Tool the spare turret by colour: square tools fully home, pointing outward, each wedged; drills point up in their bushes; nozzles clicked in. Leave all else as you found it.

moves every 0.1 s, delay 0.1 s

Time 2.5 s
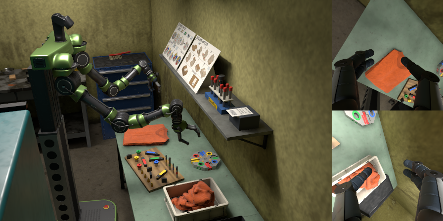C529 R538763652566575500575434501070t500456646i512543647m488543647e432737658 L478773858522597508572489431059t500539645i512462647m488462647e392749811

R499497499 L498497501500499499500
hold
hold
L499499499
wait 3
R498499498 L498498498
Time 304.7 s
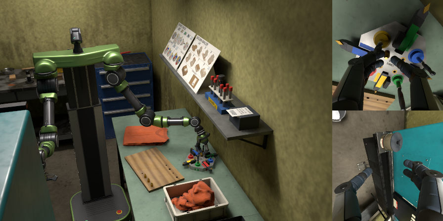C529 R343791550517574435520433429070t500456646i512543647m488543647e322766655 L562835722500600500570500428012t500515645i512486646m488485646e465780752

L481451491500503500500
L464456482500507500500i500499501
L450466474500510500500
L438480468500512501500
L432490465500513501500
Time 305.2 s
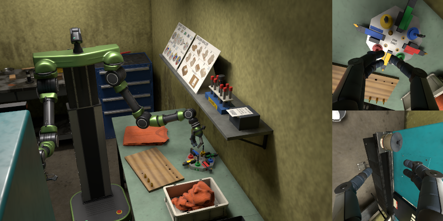C529 R343791550517574435520433429070t500456646i512543647m488543647e322766655 L549817715501600500563499423013t500515645i512485647m488486647e459784751

L429497463500513501500
L428499462500513501500
L428500462500513501500
L428500463499514501500
L429500463499514501500
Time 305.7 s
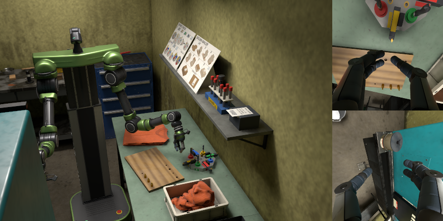C529 R343791550517574435520433429070t500456646i512543647m488543647e322766655 L518815698501600500546500411013t500515645i512485647m488486647e440792750

L429501463499514501500
L429503462500514500500
L429508462500514500500
L430519463500513501500
L432531464499513501500
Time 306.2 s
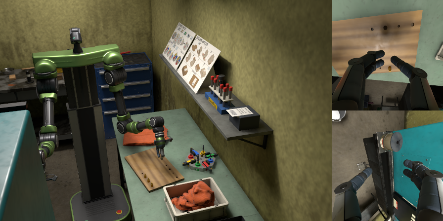C529 R343791550517574435520433429070t500456646i512543647m488543647e322766655 L486817681501600500526500404013t500515645i512485647m488486647e425796752

L439540468499512501500
L449542474499510501500
L466533483499506501500
L481521491499504500500
L492510496
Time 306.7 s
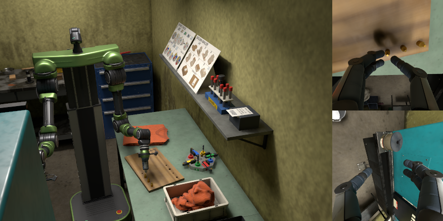C529 R343791550517574435520433429070t500456646i512543647m488543647e322766655 L464833669500600500512500401013t500515645i512485647m488486646e416797757

L497503499
hold
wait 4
L501500501
hold
hold
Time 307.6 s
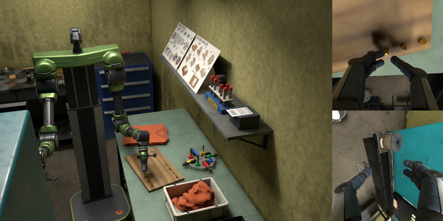C529 R343791550517574435520433429070t500456646i512543647m488543647e322766655 L462834668501600499510499401013t500515645i512485647m488486647e416797758

hold
L502504501501499501500t500504500i500496500m500496500
L503509501t500505500m500495500
L503516501
L501519501
L500518502
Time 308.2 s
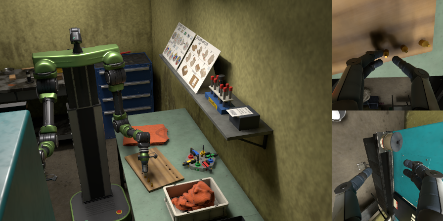C529 R343791550517574435520433429070t500456646i512543647m488543647e322766655 L463837668500600500511500401020t500520645i512482647m488482647e416797758

L500514501
L500508501
hold
hold
hold
